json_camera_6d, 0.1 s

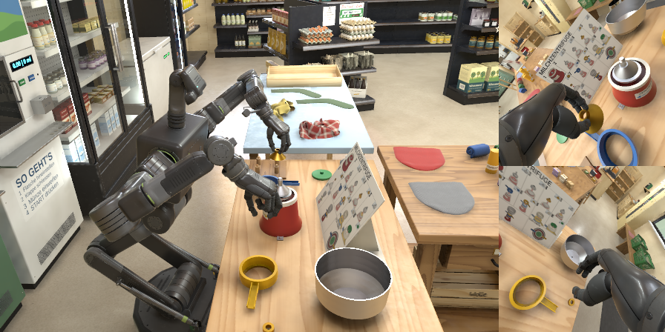R 36 126 1087, 4 88 47, 100 1 -9, 26, tips 15 26 124, 24 67 126, 6 67 125, -10 40 66, -21 39 60. L 113 -65 1583, 4 88 47, -85 -22 49, 17, tips 15 -30 124, 24 -61 125, 6 -62 125, -10 -43 56, -22 -41 51. Base. Camera 922, -4 -88 -47
{"right": {"position": [0.036, 0.126, 1.087], "rotation": [0.084, -0.469, 0.879, 0.996, 0.005, -0.093], "gripper": 0.026, "thumb": [0.015, 0.026, 0.124], "index": [0.024, 0.067, 0.126], "middle": [0.006, 0.067, 0.125], "ring": [-0.010, 0.040, 0.066], "little": [-0.021, 0.039, 0.060]}, "left": {"position": [0.113, -0.065, 1.583], "rotation": [-0.533, 0.417, -0.736, -0.846, -0.223, 0.485], "gripper": 0.017, "thumb": [0.015, -0.030, 0.124], "index": [0.024, -0.061, 0.125], "middle": [0.006, -0.062, 0.125], "ring": [-0.010, -0.043, 0.056], "little": [-0.022, -0.041, 0.051]}, "base": [0.000, 0.000, 0.000]}

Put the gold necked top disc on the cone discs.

{"right": {"position": [0.036, 0.126, 1.087], "rotation": [0.084, -0.469, 0.879, 0.996, 0.004, -0.093], "gripper": 0.026, "thumb": [0.015, 0.025, 0.124], "index": [0.024, 0.068, 0.125], "middle": [0.007, 0.067, 0.125], "ring": [-0.010, 0.040, 0.066], "little": [-0.021, 0.039, 0.059]}, "left": {"position": [0.111, -0.064, 1.531], "rotation": [-0.458, 0.432, -0.777, -0.888, -0.179, 0.423], "gripper": 0.002, "thumb": [0.015, -0.040, 0.121], "index": [0.023, -0.055, 0.123], "middle": [0.006, -0.058, 0.123], "ring": [-0.010, -0.043, 0.056], "little": [-0.021, -0.041, 0.051]}, "base": [0.000, 0.000, 0.000]}
